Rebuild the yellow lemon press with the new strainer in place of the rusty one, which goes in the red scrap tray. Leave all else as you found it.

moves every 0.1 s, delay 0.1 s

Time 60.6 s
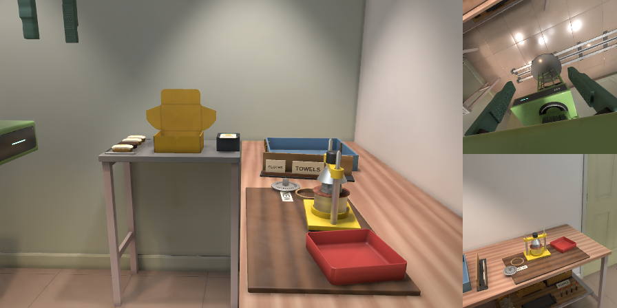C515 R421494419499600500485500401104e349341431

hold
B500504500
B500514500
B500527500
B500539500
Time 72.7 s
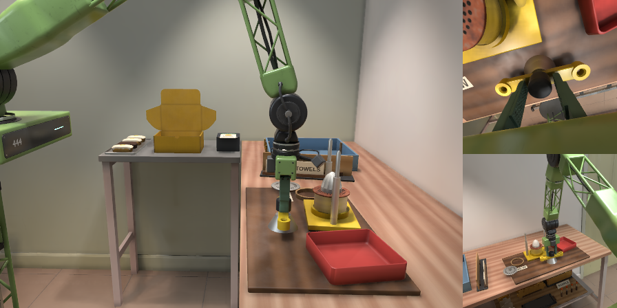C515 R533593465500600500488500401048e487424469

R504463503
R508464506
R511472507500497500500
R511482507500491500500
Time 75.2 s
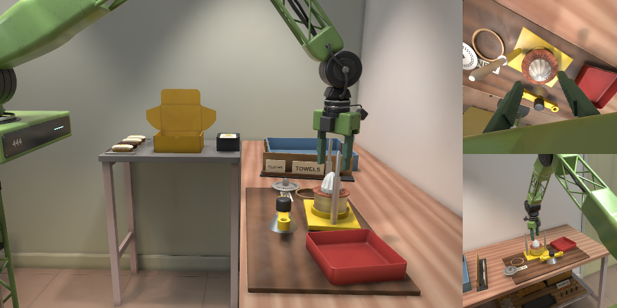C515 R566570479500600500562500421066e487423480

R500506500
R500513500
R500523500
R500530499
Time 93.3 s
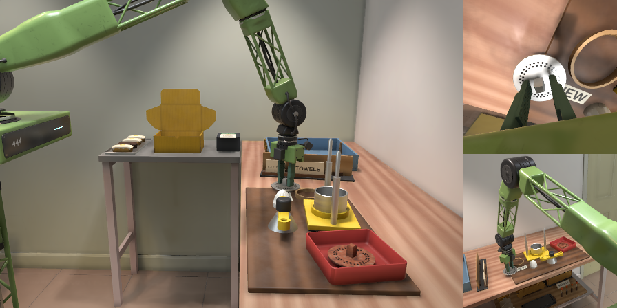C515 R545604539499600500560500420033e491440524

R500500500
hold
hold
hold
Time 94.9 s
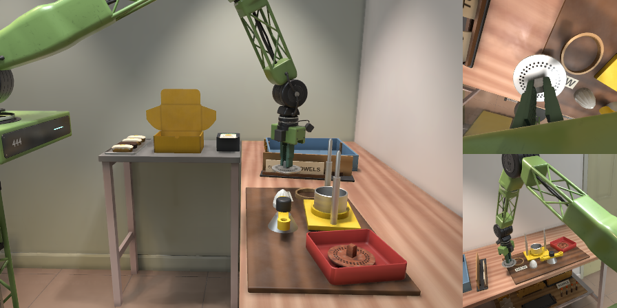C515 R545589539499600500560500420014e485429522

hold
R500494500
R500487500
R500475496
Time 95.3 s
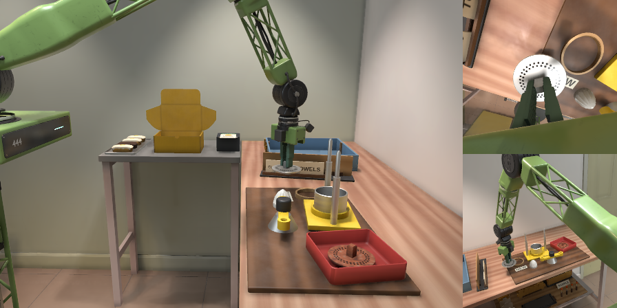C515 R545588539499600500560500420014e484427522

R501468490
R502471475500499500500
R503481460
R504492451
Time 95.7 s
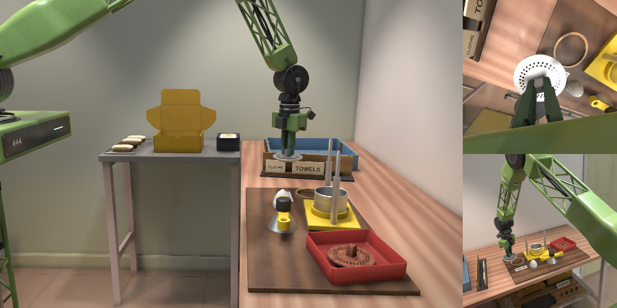C515 R545577534500600500560500420014e481420518

R504497449
R504499449
R504499448500499499500
R504500448
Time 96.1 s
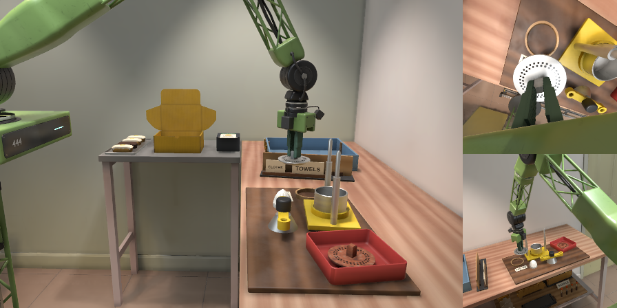C515 R547575512499600500561500421014e482417503

R505500449
R510500451
R518499454
R530500465
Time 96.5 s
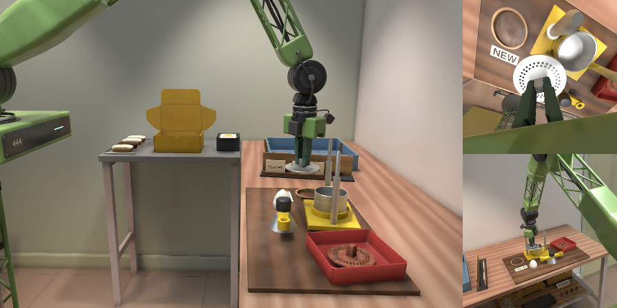C515 R550575490500600500562500421014e483417488

R538502477
R533511488
R522518494
R510519498
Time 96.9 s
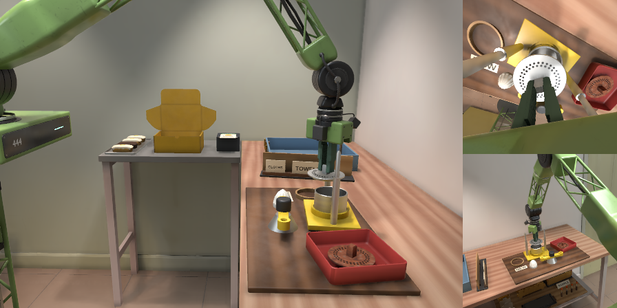C515 R563577479500600500562500421014e488425480

R504514500
R500508500
hold
hold
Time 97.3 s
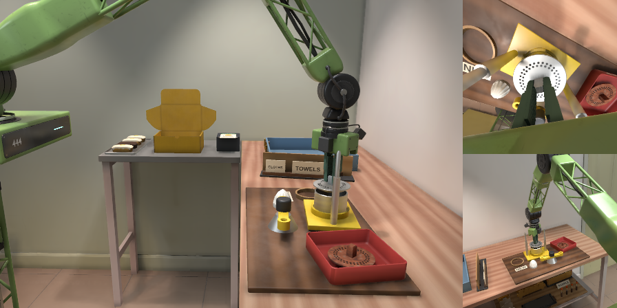C515 R566584479500600500561500421014e492431480

hold
hold
R499504500
R499508500500499501500
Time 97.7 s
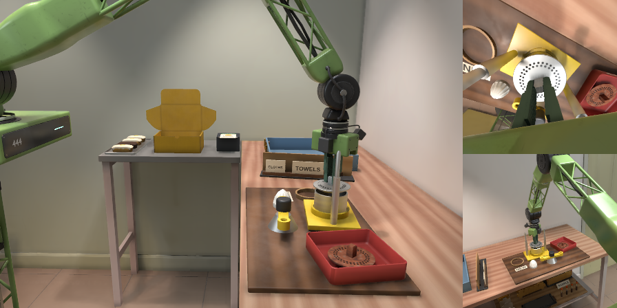C515 R566584479500600500561500421014e492432480

R500510500
R500508500
R500504500
hold
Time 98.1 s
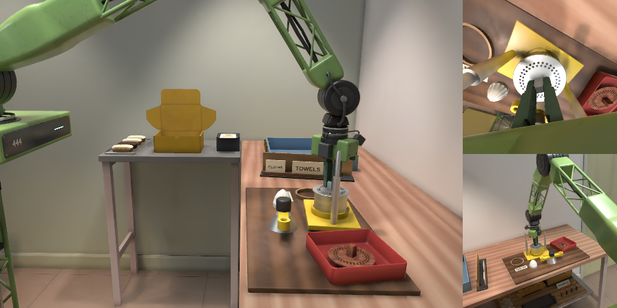C515 R566587479499600500562500422014e493434480

hold
R500500501
hold
R500500500
hold
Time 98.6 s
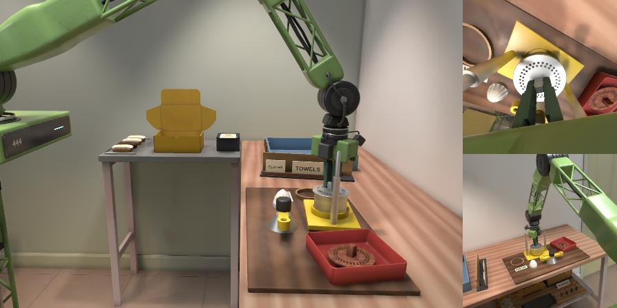C515 R566588479500600500562500422014e493434480

hold
R500500500500500500511
hold
hold
hold
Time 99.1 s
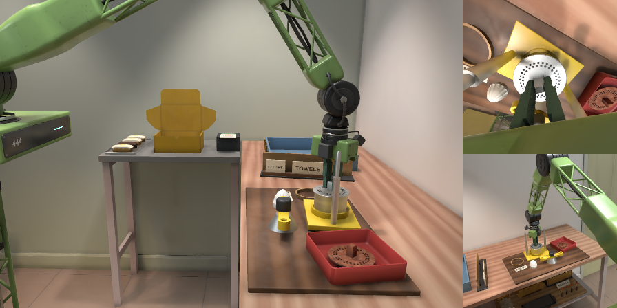C515 R566588479500600500562500422022e493434480

R500499500
R500495500
R499487500
R498475501
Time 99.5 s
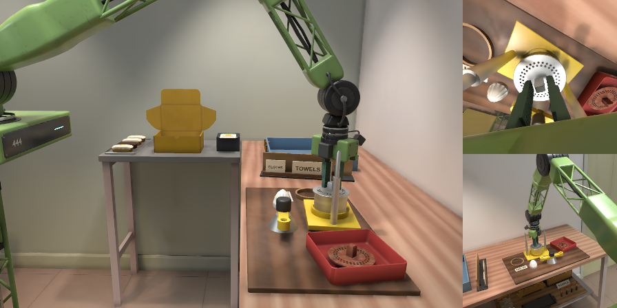C515 R566587479500600500562500422025e493434480

R493467502500500500540
R477474508500501500540
R461489515500501500540
R456498525500500500500
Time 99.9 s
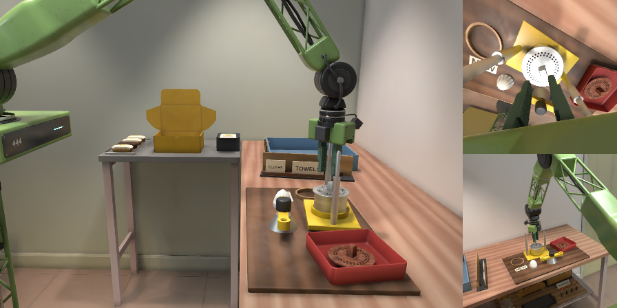C515 R559575481500600500562500421042e486421482

R459501531
R463506535
R468512536
R477523527
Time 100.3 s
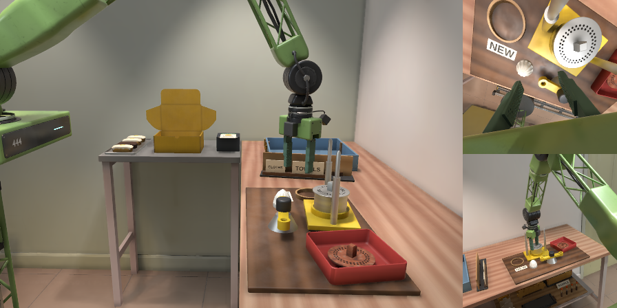C515 R544576492500600500562500421066e482415490

R487532515
R496529504
R499518501
R499508500
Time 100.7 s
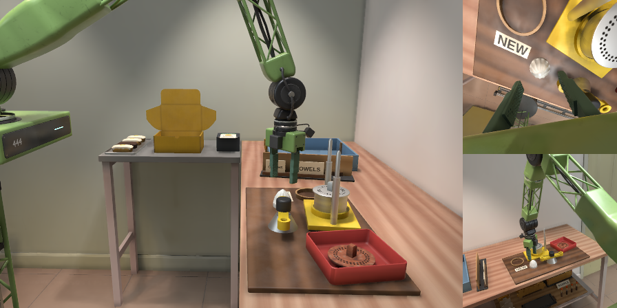C515 R537588500500600500562500421066e486422496

hold
R501500500
hold
hold
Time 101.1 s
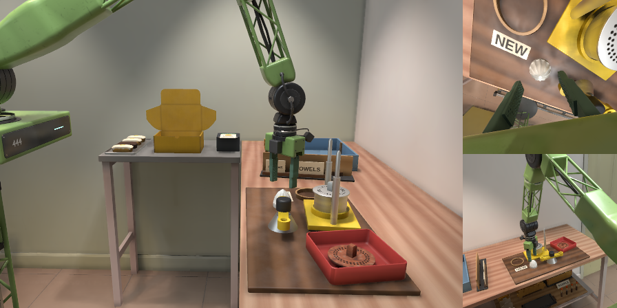C515 R537589500500600500562500421066e486422496

hold
hold
R500505500
R500513500
R500523500
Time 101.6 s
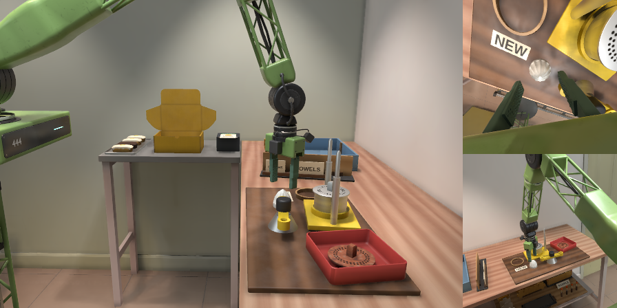C515 R537591500500600500562500421066e486423496

R500529500
R499529500
R499524500
R500516500
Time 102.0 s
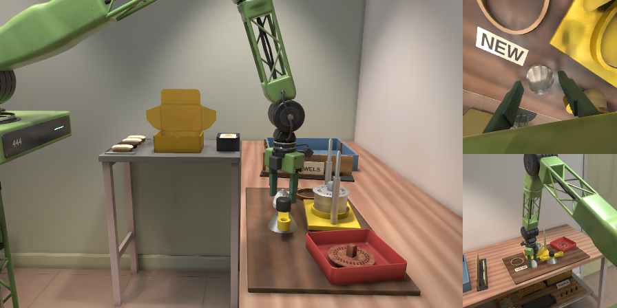C515 R537602500500600500562500421066e491432496

R500509500
R500504500
hold
R500500500500500499460
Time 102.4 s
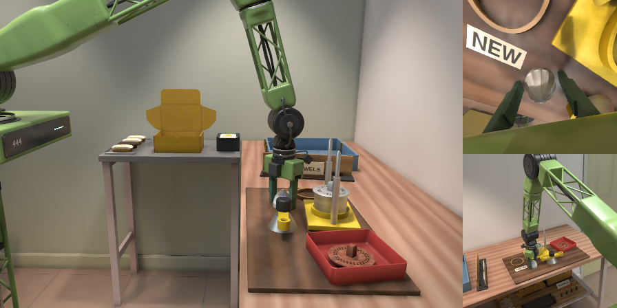C515 R537606500500600500562500421066e493436496

R500499500500500499460
R500499500500500500460
R500500500500500501460
R500501500500500500490
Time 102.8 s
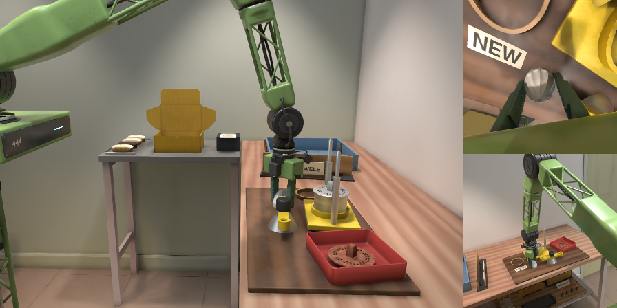C515 R537606500500600500562500421052e493435496

R500500500500500500490
R500499500500500500490
R500494500
R500485500
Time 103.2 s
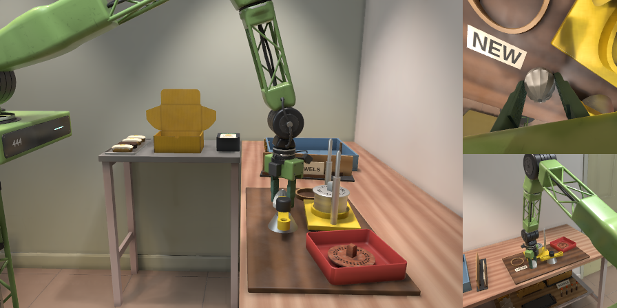C515 R537606500500600500562500421051e493435496

R500471500
R500459499
R502449497
R506448493
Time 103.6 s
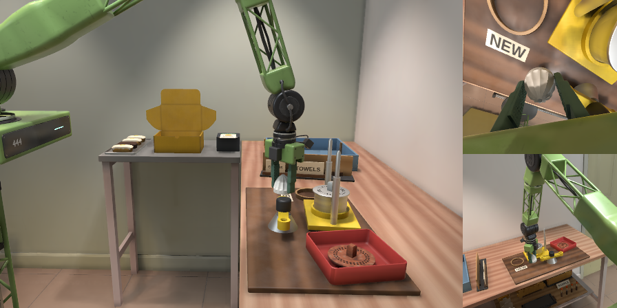C515 R537592500500600500562500421051e488426496

R515457482
R525470471
R535485465
R540495466
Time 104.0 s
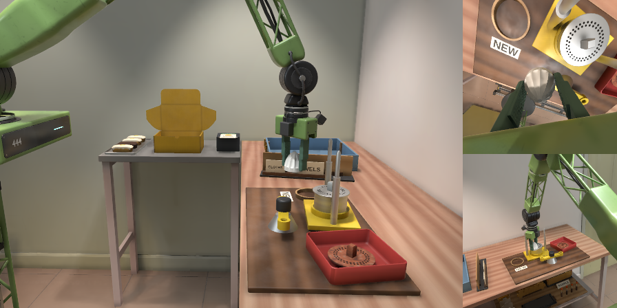C515 R545575491500600500562500421051e482415490

R542500472
R541500479
R531501488
R520501494
